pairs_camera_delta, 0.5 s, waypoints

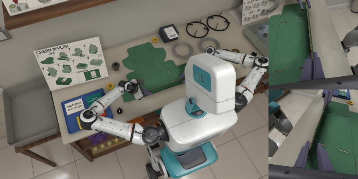R 335 -68 1446, -63 69 37, -54 -72 43, 24. L 103 22 1409, 61 16 77, 36 82 -46, 3. Base. Camera 1280, -2 -48 -87

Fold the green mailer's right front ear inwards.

R: position x=+49 y=-15 z=-27 rotation rx=+3.2 ry=+9.1 rz=+5.2 grip=+32 | L: position x=+0 y=+0 z=+0 grip=-3 | base forward=+0 left=+0 turn_left=+0.0
